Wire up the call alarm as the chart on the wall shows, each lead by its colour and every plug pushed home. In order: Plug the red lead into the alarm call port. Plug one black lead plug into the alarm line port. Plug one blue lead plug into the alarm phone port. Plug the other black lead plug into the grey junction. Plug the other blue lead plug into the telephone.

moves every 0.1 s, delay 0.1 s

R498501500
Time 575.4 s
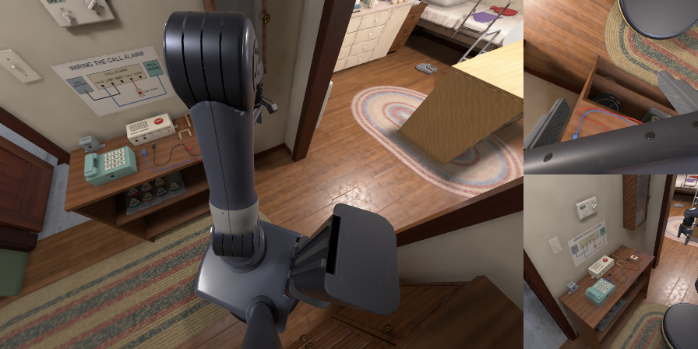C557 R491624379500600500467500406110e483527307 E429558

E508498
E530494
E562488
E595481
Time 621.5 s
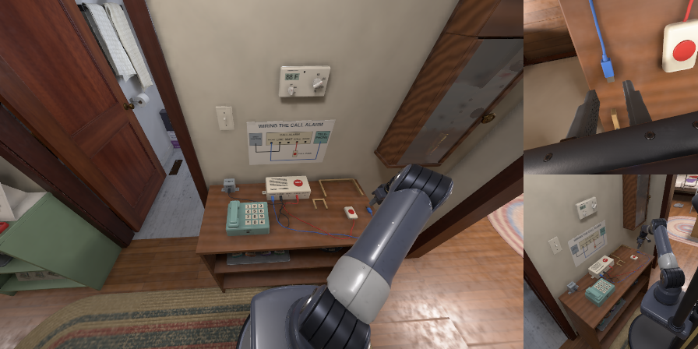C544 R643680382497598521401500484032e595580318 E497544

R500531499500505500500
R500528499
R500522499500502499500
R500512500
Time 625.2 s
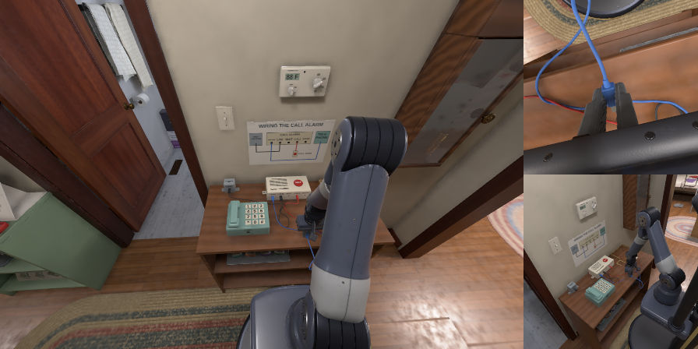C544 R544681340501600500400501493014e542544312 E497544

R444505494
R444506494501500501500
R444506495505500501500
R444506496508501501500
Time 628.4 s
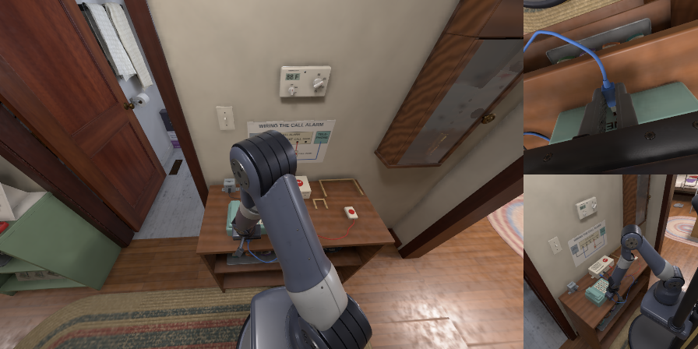C544 R486687339499598520400500495014e502551308 E497544

R501502504
R500502504
R500501505
R500500506
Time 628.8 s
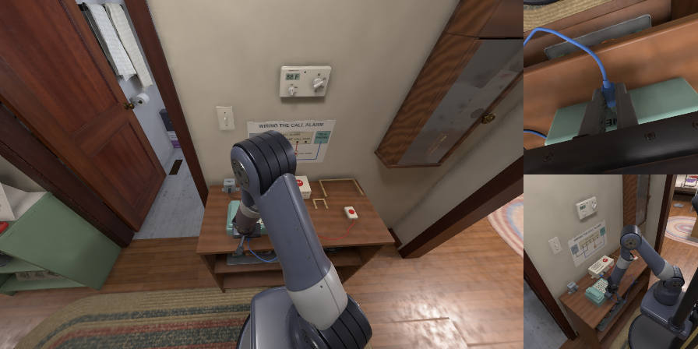C544 R486688341499598520400500495014e502551308 E497544

R500500506
R500500506
R500500507
R500500508
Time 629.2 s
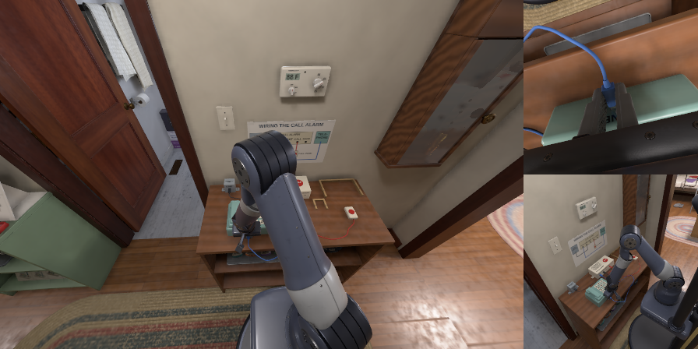C544 R486688342499598520400501495014e502552309 E497544

hold
hold
hold
R500500500
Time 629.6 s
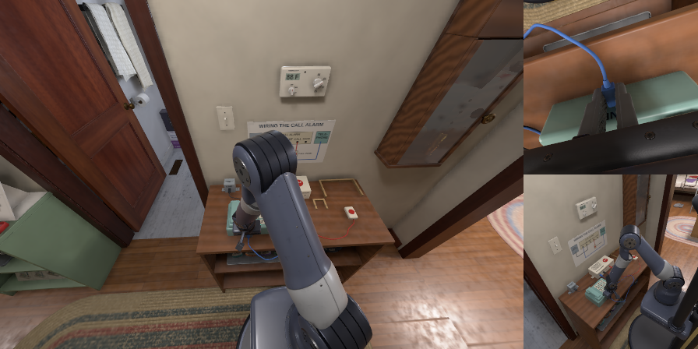C544 R486688344499598520400500495014e502552310 E497544

R501500497
hold
R501500497
hold
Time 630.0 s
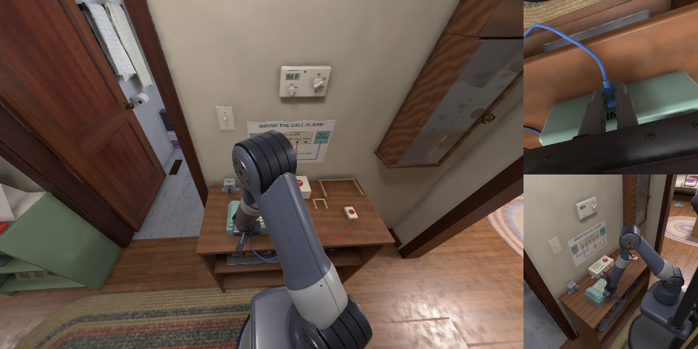C544 R486688343499598521400500495014e502552309 E497544

hold
R501500498499500500518
R501500499
hold
hold
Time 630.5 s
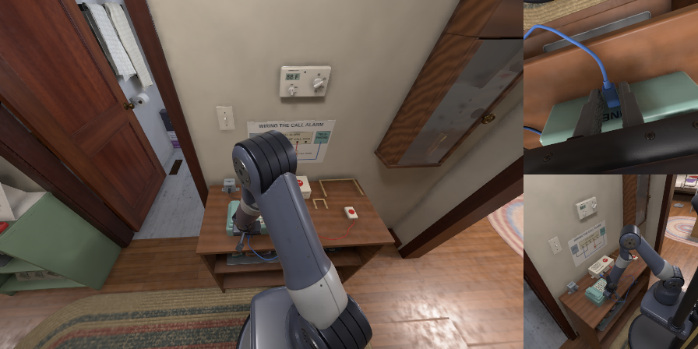C544 R486688343499598520400500495026e502552309 E497544

hold
hold
hold
R501485496
R502469492501500500540
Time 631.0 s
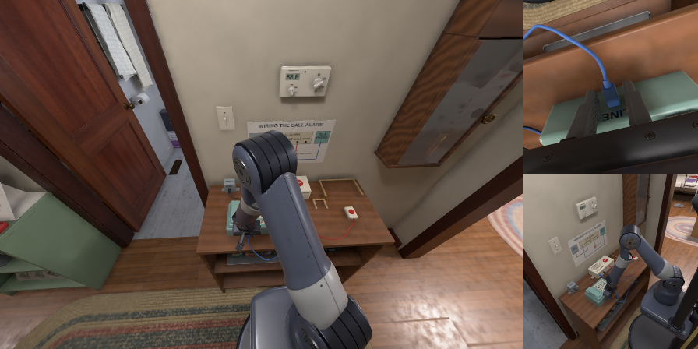C544 R486687343499598520400500495032e502551309 E497544

R508457489501500500540
R514453489500500500540
R518450490499500500540
R521450490499500500540
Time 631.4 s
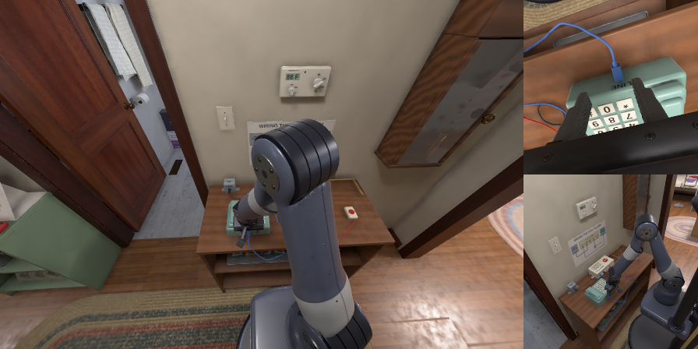C544 R490668339499598521400500495057e512539296 E497544

R522450491500500500540
R521453492500500500540
R518460493
R515469494
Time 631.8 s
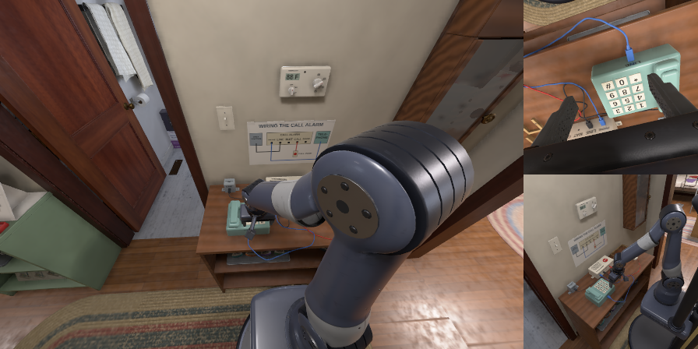C544 R498646335498598521400500494093e528530276 E497544

R509483497
hold
hold
hold
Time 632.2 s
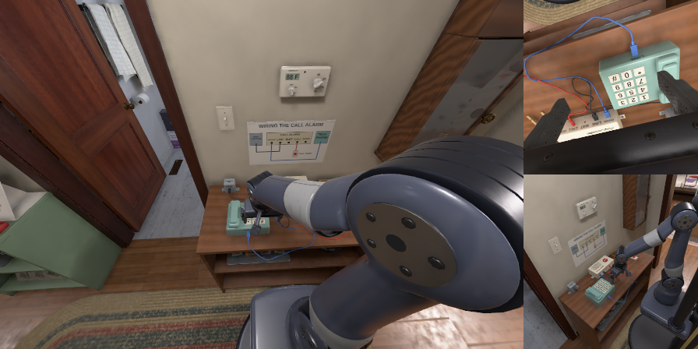C544 R501640334499598520400500495110e534528267 E497544

hold
hold
hold
hold
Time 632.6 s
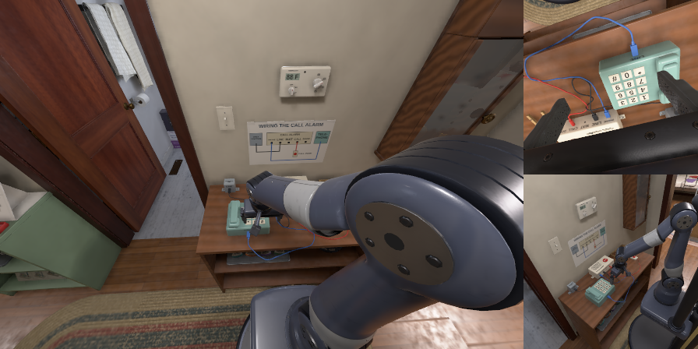C544 R501640334499598520400500495110e534528267 E497544

hold
hold
hold
hold
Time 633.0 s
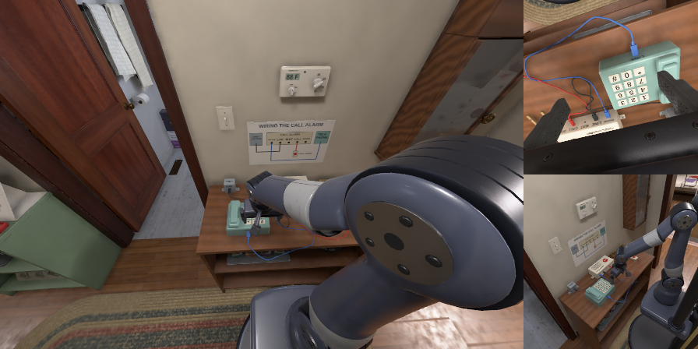C544 R501640334499598520400500495110e534528267 E497544

done
